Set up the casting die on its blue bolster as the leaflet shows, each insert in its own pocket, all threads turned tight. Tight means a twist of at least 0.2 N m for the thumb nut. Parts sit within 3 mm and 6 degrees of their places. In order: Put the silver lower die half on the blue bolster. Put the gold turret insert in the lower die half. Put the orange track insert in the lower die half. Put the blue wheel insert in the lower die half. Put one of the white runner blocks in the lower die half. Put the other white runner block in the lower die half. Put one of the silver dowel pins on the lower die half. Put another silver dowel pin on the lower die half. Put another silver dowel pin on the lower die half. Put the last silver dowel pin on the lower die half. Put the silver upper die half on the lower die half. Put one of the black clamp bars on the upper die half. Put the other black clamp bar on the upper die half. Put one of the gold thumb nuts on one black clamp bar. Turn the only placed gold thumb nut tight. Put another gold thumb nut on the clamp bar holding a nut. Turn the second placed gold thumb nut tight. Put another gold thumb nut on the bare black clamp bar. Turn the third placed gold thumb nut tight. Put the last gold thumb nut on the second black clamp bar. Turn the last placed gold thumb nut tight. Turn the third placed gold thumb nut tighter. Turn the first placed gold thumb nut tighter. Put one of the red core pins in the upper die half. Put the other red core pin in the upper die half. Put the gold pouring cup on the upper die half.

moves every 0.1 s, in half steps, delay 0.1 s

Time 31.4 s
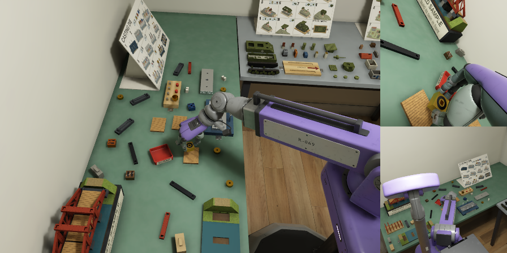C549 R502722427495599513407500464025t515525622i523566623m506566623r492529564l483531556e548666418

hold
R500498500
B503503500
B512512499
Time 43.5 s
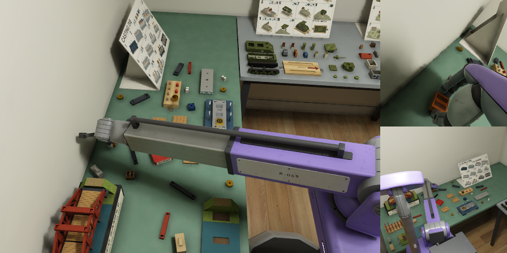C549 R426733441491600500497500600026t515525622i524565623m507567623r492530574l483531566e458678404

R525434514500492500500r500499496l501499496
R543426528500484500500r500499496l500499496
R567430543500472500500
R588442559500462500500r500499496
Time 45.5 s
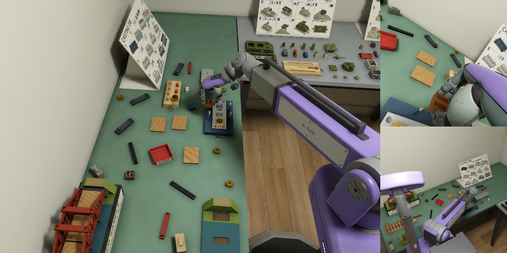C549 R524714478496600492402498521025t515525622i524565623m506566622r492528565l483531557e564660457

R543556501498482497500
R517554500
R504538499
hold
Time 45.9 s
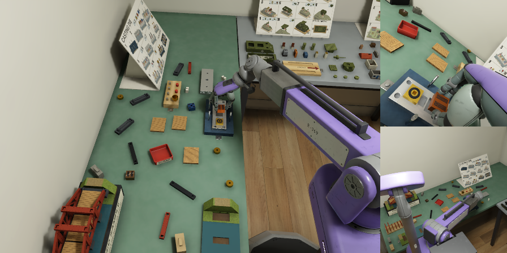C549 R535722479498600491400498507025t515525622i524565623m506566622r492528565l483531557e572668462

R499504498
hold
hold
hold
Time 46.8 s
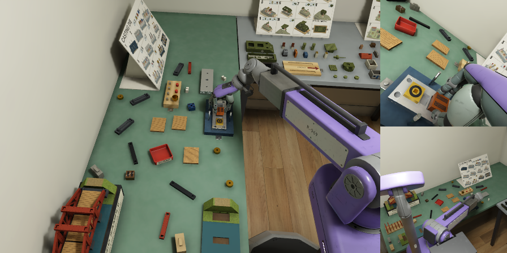C549 R534726479497599489401499512025t515525622i524565623m506566622r492528565l483531557e571671462

R499504498500502500500
R499506498
R499506498
R500506500t503513497m500495499r500501498
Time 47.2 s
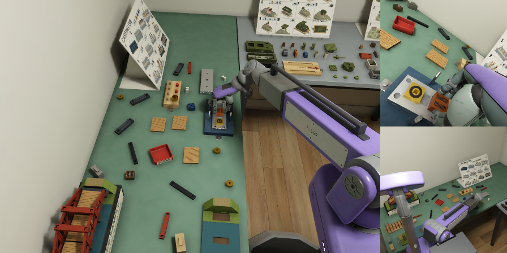C549 R534727479497599489401499513025t515525622i524565623m506566622r492528565l483531557e571672461

R500506500
R502506499
R500504497
hold
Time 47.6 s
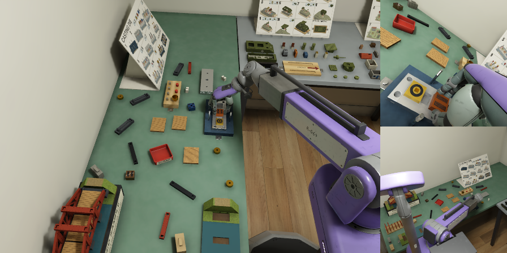C549 R534728479497599489401498513025t515525622i524565623m506566623r492529564l483531557e571673461

hold
Rt501507498i499496499m500498499r500500499
Rt500501500i500501500m500501500r500500501
Rt500499500r499500500
Rm500501500r500500499
R500500500t500499500i500501500m500501500r500500499
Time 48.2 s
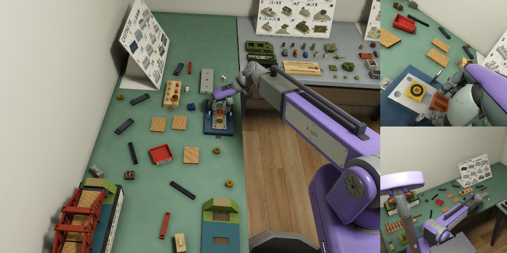C549 R534728479497599489401498513028t515524622i524566623m506567623r492529565l483531557e572673461

Rt500499500m500502500
Rt501495500i500505500m500506500r500500501
Rt501491500i500510500m500511501r500500503l500500502
Rt501489499i500510499m500513500r500499506l500500509
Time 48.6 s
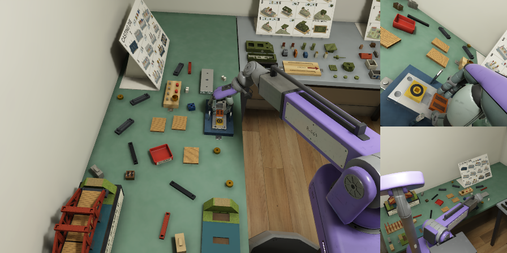C549 R534729479497599489401499513031t515522622i524568623m506569622r492529565l483531557e571673461

Rt500490500i500507500m500511500r499501509l500500506
Rt500498500m500504500l500501509
Rt499503500m500498500r499502505
Rt500506500m500496500r500501503l500501506
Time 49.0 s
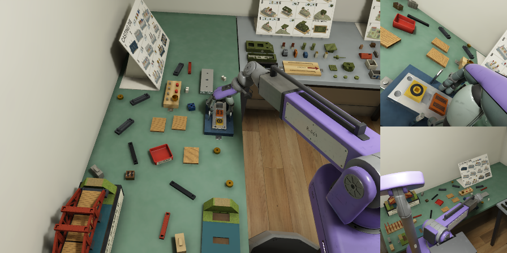C549 R534729479497599489401499513053t515512622i524578623m506582623r492529573l483531564e571673461

Ri500499500r500501502l500501502
Rr500501501l500501502
Rr500501501l500501502
R499490498
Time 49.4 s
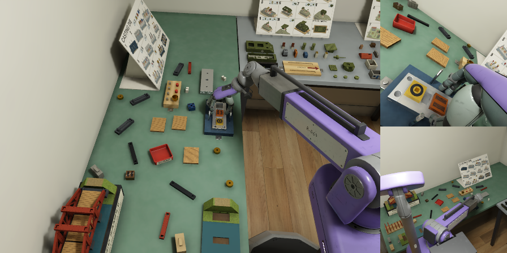C549 R534729479497599489401499513045t515517622i524578623m506578623r492531578l482532569e571673461

R499472498
R496450501500506500500
R490432503502514499500
R472426513502536499500
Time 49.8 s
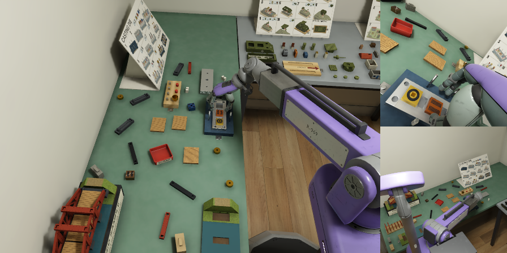C549 R534722479497599490401499515045t515518622i524577623m506578623r492532578l482532570e571669461

R448434524503564498500
R429452535505588496500
R419474538506602495500
R415504540506606495500
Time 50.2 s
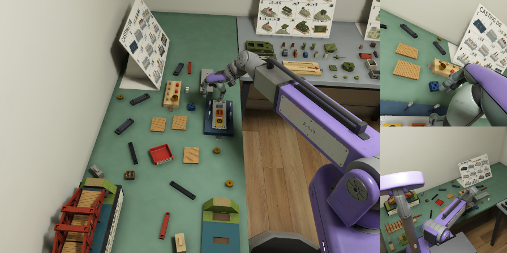C549 R523711485496600493418501557045t515518622i524577623m506578623r492532578l482532570e563658454

R415530540506602495500
R426552535508586497500
R448570524506562498500
R470574513504536499500
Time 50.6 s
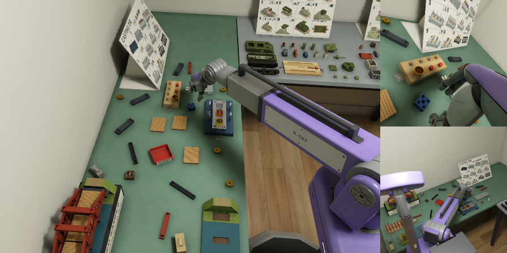C549 R508718492496600498468501595045t515518622i524577623m506578623r492532578l482532570e540661448

R488566507502518499500
R496544501
R500522500502502499500
hold
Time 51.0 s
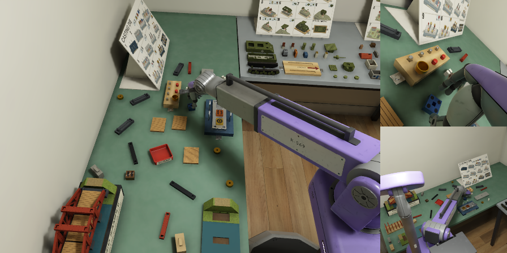C549 R506729493496600499480500598045t515518622i524577623m506578623r492532578l482532570e532672448

hold
hold
R499512498500498500500
R499524498
R499528498499498498500
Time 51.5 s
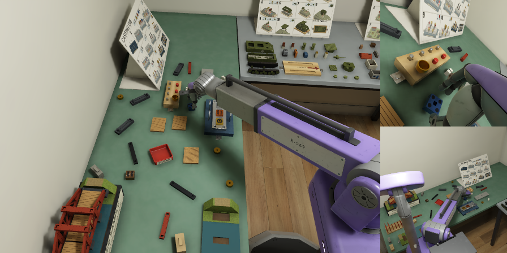C549 R506730493496600500479500598045t515518622i524577623m506578623r492532578l482532570e532674448

R500518500
R500510500
hold
hold
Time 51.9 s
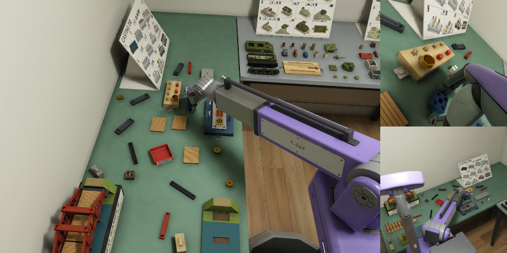C549 R505735493497600499478500598045t515518622i524577623m506578623r492532578l482532570e531677448

hold
Rt500502500i500493500m500497500
Rt500503500i500492500m500495500
Rt500504500i500491500
Rt500504500i500492500m500495500
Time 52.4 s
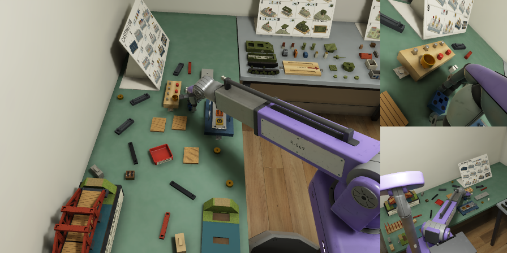C549 R505735493497600499478500598040t515519622i524572623m506576623r492532578l482532570e531678448

Rt499504500i500492499m500495500
Rt499504500i500492499m500495500
Rt500501500i500498500m500495500
Rt500499500m500495500
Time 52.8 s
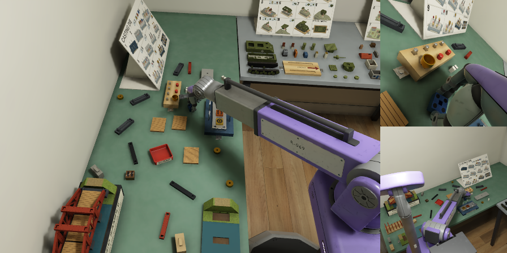C549 R505735493497600499478500598029t514522622i524564623m506569623r492532578l482532570e531678448

Rm500495500
Rm500495500
Rt501505499i499497499m500500499
Rt501511498i499495499m500499499r500499497l500500499
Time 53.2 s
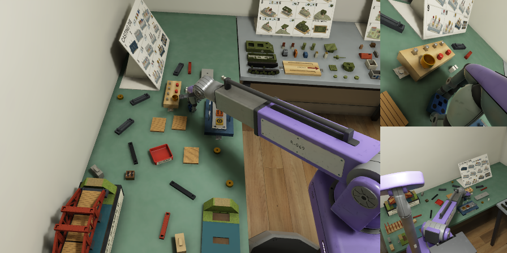C549 R505735494497600499478500598028t515520622i524564623m506564623r492532578l482532570e531678448

Rt501515496i499493498m500497498r500499496l501499496
Rt501514497m500495498
R502492499i499492498m500494498r500499496l502499496
R502480499r500499496l502500496
